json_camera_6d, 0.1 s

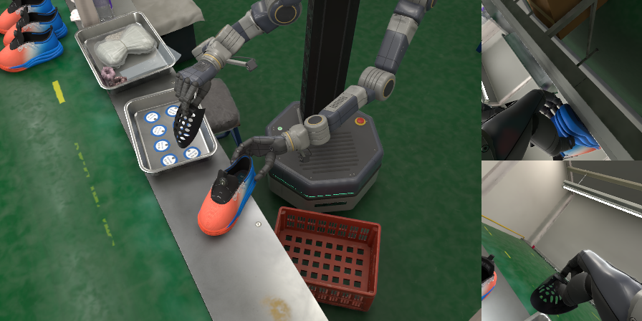R -138 -126 1234, -36 91 20, -39 5 -92, 0, tips 19 41 121, 16 56 123, 6 45 62, -10 43 56, -22 42 51. L 17 34 1328, -53 72 -44, 83 33 -45, 58, tips 15 -12 124, 22 -86 125, 4 -83 125, -12 -77 121, -28 -80 109. Camera 1862, -4 -61 -79
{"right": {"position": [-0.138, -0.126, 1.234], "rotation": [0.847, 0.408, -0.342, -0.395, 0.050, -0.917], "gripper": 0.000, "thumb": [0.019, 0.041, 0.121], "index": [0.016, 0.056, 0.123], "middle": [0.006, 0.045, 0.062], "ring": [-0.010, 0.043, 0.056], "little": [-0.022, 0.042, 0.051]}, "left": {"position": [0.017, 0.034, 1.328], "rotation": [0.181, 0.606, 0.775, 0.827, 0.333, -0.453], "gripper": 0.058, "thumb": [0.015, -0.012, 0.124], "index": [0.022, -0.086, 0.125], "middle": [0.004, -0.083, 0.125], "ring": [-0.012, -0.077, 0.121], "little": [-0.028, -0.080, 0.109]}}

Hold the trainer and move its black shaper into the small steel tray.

{"right": {"position": [-0.176, -0.133, 1.269], "rotation": [0.864, 0.376, -0.335, -0.362, 0.002, -0.932], "gripper": 0.000, "thumb": [0.019, 0.067, 0.107], "index": [0.024, 0.022, 0.101], "middle": [0.006, 0.045, 0.062], "ring": [-0.010, 0.043, 0.056], "little": [-0.022, 0.042, 0.051]}, "left": {"position": [0.017, 0.034, 1.328], "rotation": [0.181, 0.606, 0.775, 0.828, 0.332, -0.453], "gripper": 0.043, "thumb": [0.019, -0.054, 0.112], "index": [0.020, -0.059, 0.121], "middle": [0.004, -0.069, 0.122], "ring": [-0.012, -0.072, 0.121], "little": [-0.027, -0.079, 0.109]}}
